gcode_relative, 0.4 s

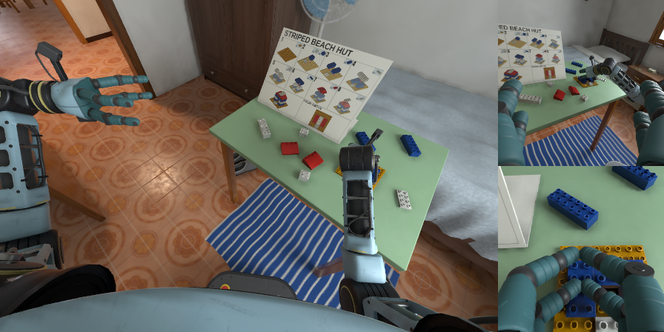R 554 -315 772, 61 -47 -64, -61 -79 0, 0, tips 19 -9 130, 19 6 129, -19 6 127, -19 -6 128. L 428 283 1030, 29 -95 -13, -93 -31 21, 112, tips 19 66 131, 19 -66 131, -19 -66 131, -19 66 131. Base. Camera 120 12 1261, 58 7 -81, 12 -99 0

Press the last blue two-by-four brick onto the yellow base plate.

T1 G91 G1 X-1.4 Y1.7 Z13.1
T1 M100 (thumb) 0.0 -1.4 0.8
T1 M100 (index) 0.0 2.7 1.1
T1 M100 (middle) 0.0 3.9 1.0
T1 M100 (ring) 0.0 -3.6 1.1
T2 G91 G1 X1.0 Y-0.5 Z-0.3
